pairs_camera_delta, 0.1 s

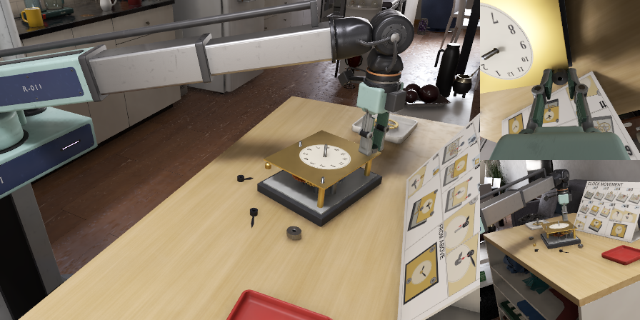R 273 -31 832, 2 87 50, 83 -29 48, 24. Base. Camera 489, -1 -87 -50

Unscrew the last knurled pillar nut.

position x=+0 y=+1 z=-1 rotation rx=-0.5 ry=-29.3 rz=-16.8 grip=+10 | base forward=+0 left=+0 turn_left=+0.0
